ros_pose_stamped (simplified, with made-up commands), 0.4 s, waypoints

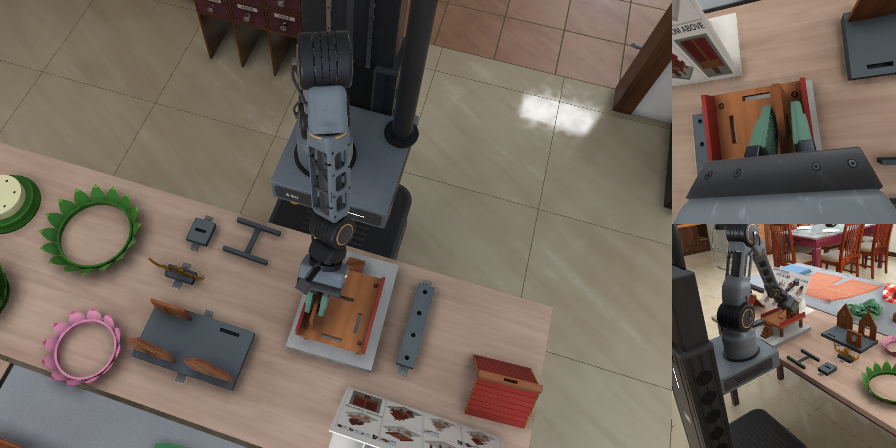R 458 116 856, 66 3 -75, 3 -100 0, 19. Base. Camera 824 280 2065, -42 -14 -90, -31 95 0
pose: {position: {x: 0.4577, y: 0.1156, z: 0.8559}, orientation: {x: -0.936, y: -0.015, z: -0.353, w: 0.008}}
gripper: {position: 0.0193}
base: {forward: 0.0000, left: 0.0000, turn_left: 0.000}

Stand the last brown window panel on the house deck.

pose: {position: {x: 0.4577, y: 0.1159, z: 0.8578}, orientation: {x: -0.934, y: -0.015, z: -0.356, w: 0.007}}
gripper: {position: 0.0237}
base: {forward: 0.0001, left: 0.0000, turn_left: 0.000}
